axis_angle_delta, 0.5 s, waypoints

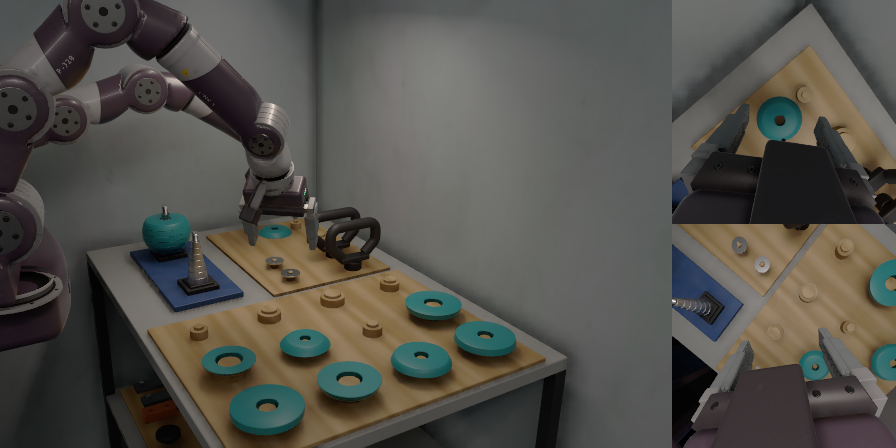R 486 -180 174, 27 32 -91, 76 -64 0, 94. L 681 257 66, 31 26 -91, 64 -77 1, 94. Base. Camera 16 -1146 579, 48 81 -33, 86 -51 1

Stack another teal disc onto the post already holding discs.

right position: 0.0 0.0 0.0
left position: 0.1 0.3 -4.7; rotation: 0.56 0.83 0.02 0.7
base: 0.0 0.0 0.0
